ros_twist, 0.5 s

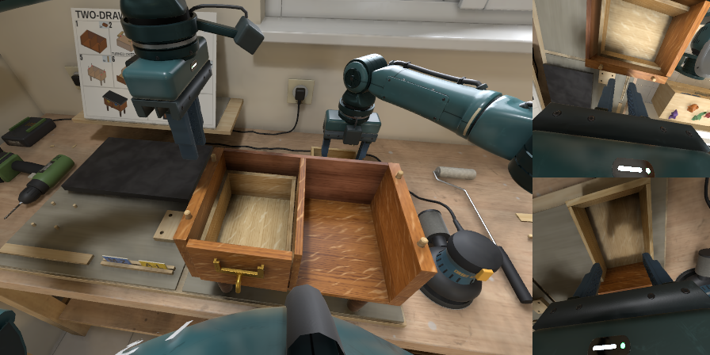R 593 -107 141, 0 0 -100, 1 -100 0, 72. L 369 149 331, 0 0 -100, -100 0 0, 22. Base. Head 8 45. Camera 110 11 540, 70 10 -71, 14 -99 0

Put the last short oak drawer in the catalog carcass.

right_twist: {linear: {x: 0.000, y: 0.000, z: -0.090}, angular: {x: 0.00, y: 0.00, z: 0.00}}
right_gripper: {position: 0.072}
left_twist: {linear: {x: 0.000, y: 0.000, z: 0.000}, angular: {x: 0.00, y: 0.00, z: 0.00}}
left_gripper: {position: 0.023}
cmd_vel: {linear: {x: 0.000, y: 0.000}, angular: {z: 0.000}}
head: {pan: 0.00, tilt: 0.00}
